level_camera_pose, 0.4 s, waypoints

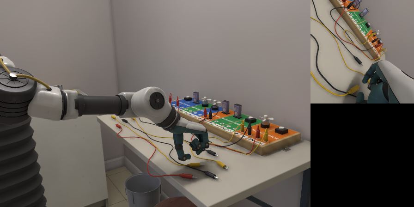R 94 372 713, 20 97 -15, 83 -9 56, 11, tips 18 28 106, 18 66 108, 6 44 74, -10 41 66, -21 39 59. Base. Camera 1261, -1 28 96, 100 5 0
R523593428520597485583491556011t500500500i500500500m500500500r500500500l500500500 B500500500

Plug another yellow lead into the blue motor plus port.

R522593428496600502599504490012m500499500r500500499l499500500 B500500499
